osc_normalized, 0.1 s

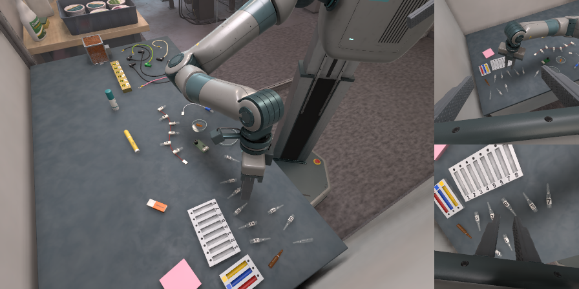R 570 -337 108, 17 2 -99, -99 -2 -17, 25. L 461 -70 498, 29 -71 -64, -92 -39 1, 128. Camera 852 -386 652, -62 -7 -78, -14 99 2

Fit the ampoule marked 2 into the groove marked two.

[0.061, 0.053, -0.093, -0.007, 0.059, 0.122, 0.62, 0.000, 0.000, 0.000, 0.000, 0.000, 0.000, -1.00]
